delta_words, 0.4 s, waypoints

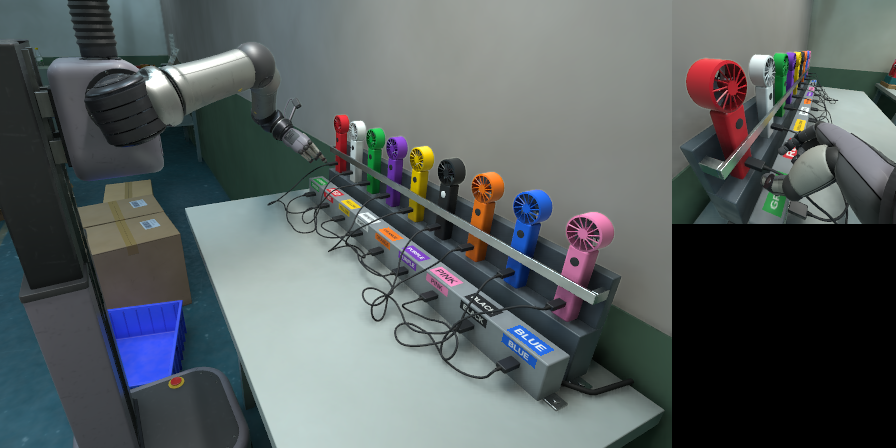R -39 330 1126, 66 70 27, 37 1 -93, 19, tips 13 17 104, 12 62 105, 5 37 59, -9 35 53. Base. Camera 1269, 0 43 90, 100 -1 0

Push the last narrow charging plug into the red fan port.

R left 84 up 22 near 40 tipaway 0 open 8t500495500i500505500m500499503r500499501 B500500500
